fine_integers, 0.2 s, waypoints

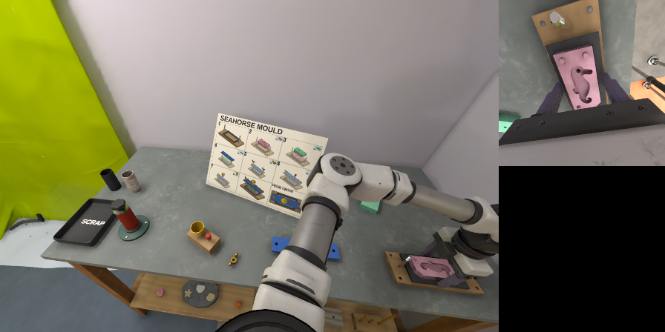R 588 -453 35, 1 1 -100, -100 -7 -1, 72. Base. Camera 253 17 621, 74 15 -66, 20 -98 0
58758,-45257,3538,-22895,21310,88,7219,0,0,0

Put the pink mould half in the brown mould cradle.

58758,-45257,4238,-22897,21308,90,7222,5,8,5
